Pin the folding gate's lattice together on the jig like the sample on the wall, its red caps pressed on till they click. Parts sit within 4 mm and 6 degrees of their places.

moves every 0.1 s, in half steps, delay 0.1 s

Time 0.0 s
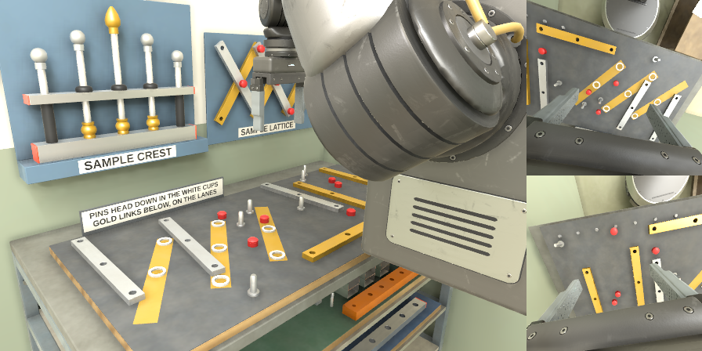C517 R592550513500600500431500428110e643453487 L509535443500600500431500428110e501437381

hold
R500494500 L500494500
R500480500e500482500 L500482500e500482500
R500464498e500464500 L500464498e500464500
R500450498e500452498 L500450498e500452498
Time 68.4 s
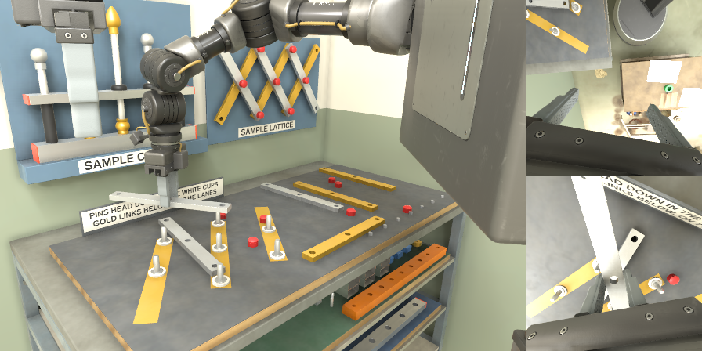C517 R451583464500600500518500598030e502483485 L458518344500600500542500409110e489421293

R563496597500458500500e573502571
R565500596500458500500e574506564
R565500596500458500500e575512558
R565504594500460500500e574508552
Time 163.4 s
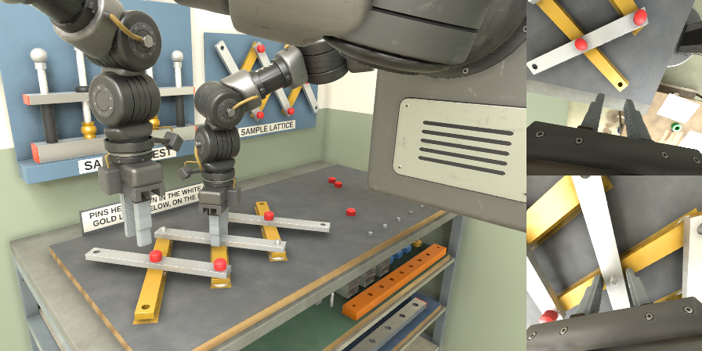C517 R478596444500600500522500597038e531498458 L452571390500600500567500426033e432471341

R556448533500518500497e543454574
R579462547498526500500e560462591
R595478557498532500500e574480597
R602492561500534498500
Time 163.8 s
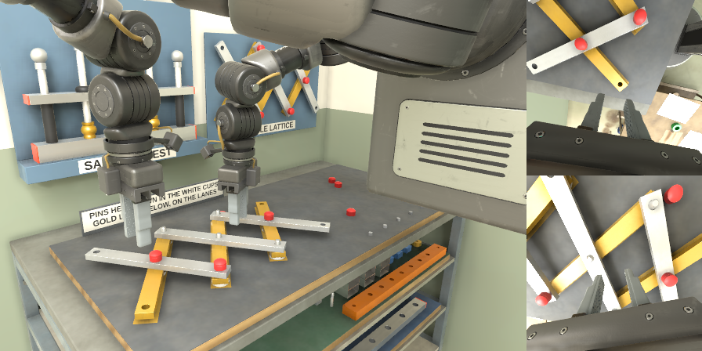C517 R492588452499600500538500592035e542491476 L452571390500600500567500426033e433471341

R604498561500534498500
R602500559500532498500
R604500559500534500500
R602500559500534500500
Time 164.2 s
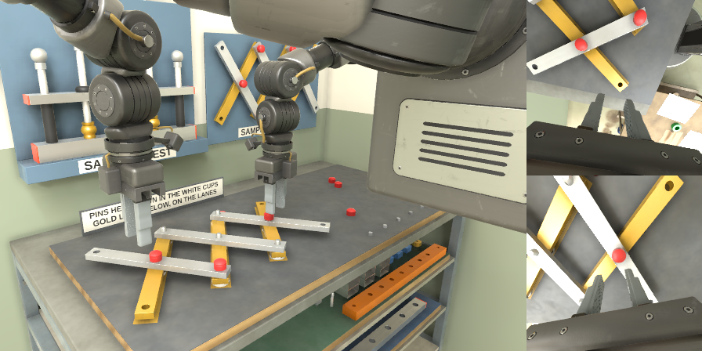C517 R513587465499600501559500580035e560491492 L452571390500600500567500426033e433471341

R604500559500534498500
R602500559498532498500e602494549
R602500559500532500500e605490543
R600500560500534500500
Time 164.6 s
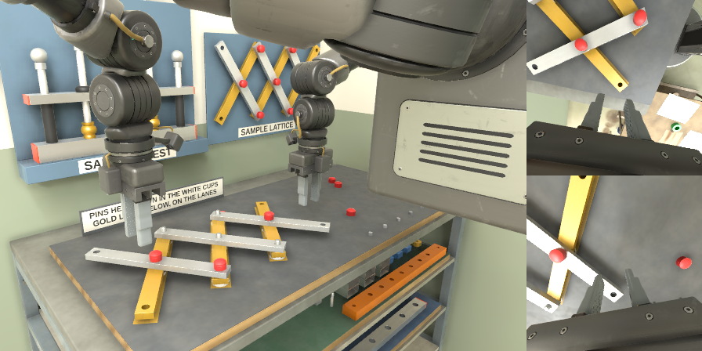C517 R534588478499600500577500564035e582490503 L452571390500600500567500426033e433471341

R602500561500534498500
R597502556500530498500
R586502550500528500500
R566504539500522500500
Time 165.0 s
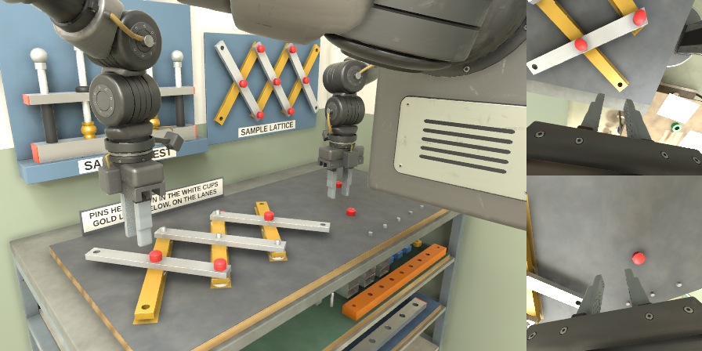C517 R554588489500600500589500545035e604490508 L452571390500600500567500426033e432471341

R548508528500516500500
R527508516500510500500
R511504506
hold
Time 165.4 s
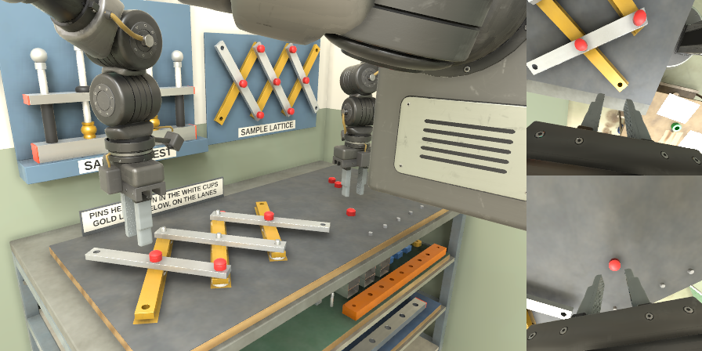C517 R561589494499600500593501538035e612491509 L452571390500600500567500426033e432471341

hold
hold
R500526500
R500552500
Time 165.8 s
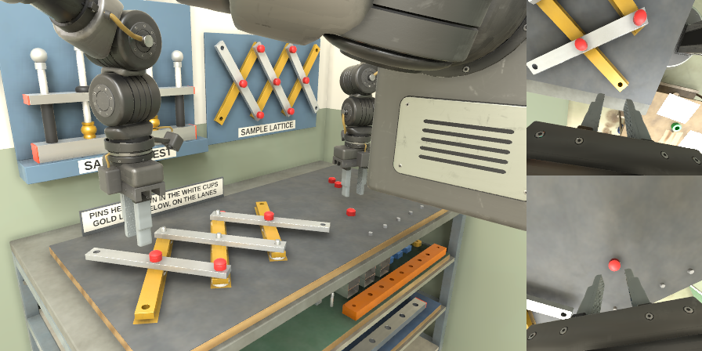C517 R560591494499600500593500538035e612492509 L452571390500600500567500426033e432471341

R500562500
R500552500e483526497
R500536500e487516498
R500520500
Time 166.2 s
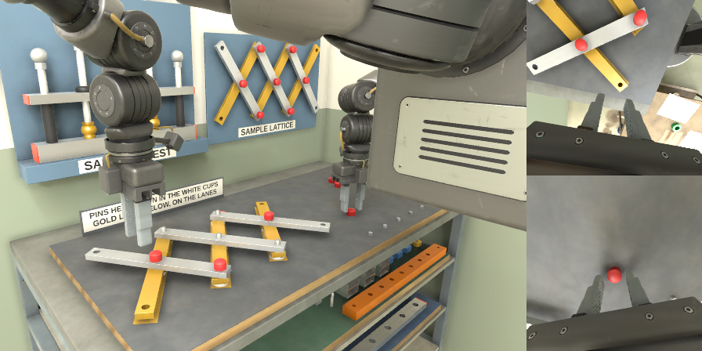C517 R560602494500600500593500538035e609498508 L452571390500600500567500426033e433471341

R500508500
R502504500
hold
R500500500500500500465
